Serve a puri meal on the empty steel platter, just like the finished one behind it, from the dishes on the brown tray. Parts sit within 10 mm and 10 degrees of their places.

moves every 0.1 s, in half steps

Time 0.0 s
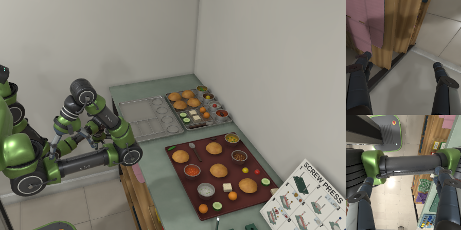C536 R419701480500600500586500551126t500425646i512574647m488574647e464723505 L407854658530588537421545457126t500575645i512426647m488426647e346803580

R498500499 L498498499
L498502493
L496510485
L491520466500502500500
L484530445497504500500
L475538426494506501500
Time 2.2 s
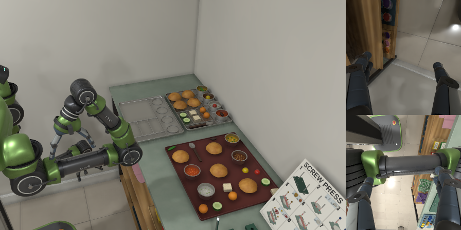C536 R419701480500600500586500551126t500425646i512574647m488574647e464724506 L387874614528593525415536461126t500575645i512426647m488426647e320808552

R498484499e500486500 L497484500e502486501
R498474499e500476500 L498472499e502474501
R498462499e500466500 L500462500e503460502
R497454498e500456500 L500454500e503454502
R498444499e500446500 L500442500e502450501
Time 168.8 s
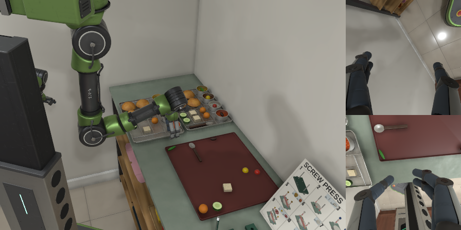C536 R510731541504600499534498406039t500471646i512527646m488528647e433695502 L339761619503593537466536413126t500575645i512426647m488426647e334696528

R551562396497510500500
R551560396498508499500
R554560395498508499500
R554558395498506499500
R555556394498506499500
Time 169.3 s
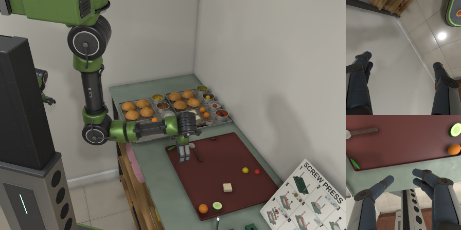C536 R522744519504600499529498404039t500471646i512527646m488528647e438696505 L339761619503593537466536413126t500575645i512426647m488426647e334696528

R554554393
R554554393
R554552393
R554550393498498499500
R555544391498496499500
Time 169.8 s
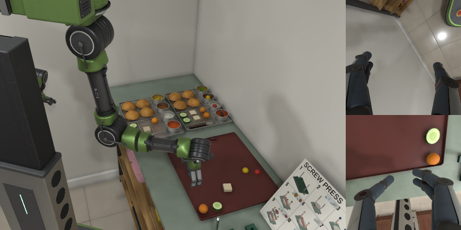C536 R534756496504600499528498404039t500471646i512527646m488528647e451695503 L339761619503593537466536413126t500575645i512426647m488426647e334696528

R555538391498494499500
R547526401498494499500
R540516417498494499500
R527506440
R517502460497496500500
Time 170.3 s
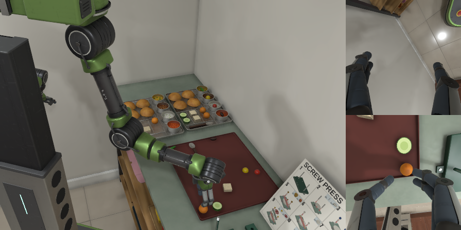C536 R543761477505600499532498405039t500471646i512527646m488528647e467692495 L339761619502593537466536413126t500575645i512426647m488426647e334696528

hold
R502498491
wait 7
R497498500
hold
hold
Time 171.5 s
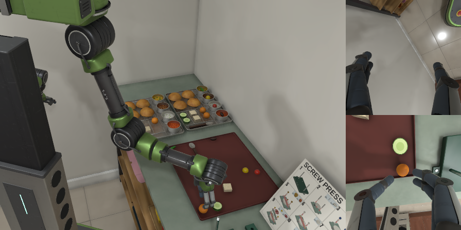C536 R544761476504600498533497406039t500471646i512527646m488528647e469691494 L339761619502593537466536413126t500575645i512426647m488426647e334696528

R497510500503500502500t500496500i500505501m500504500
R499522502504500505500
R499538502504502508500i500504500
R499548502502502507500
R497550500502500504500
